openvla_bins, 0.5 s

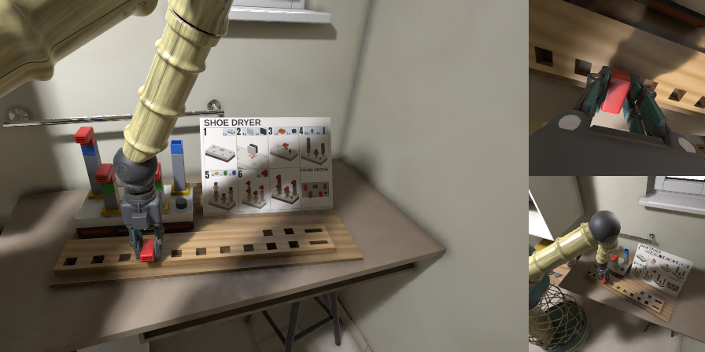R -282 172 788, -6 86 51, 98 -4 18, 31. Camera 633, 6 -86 -51

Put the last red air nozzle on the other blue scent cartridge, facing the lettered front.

131 88 104 128 128 128 54
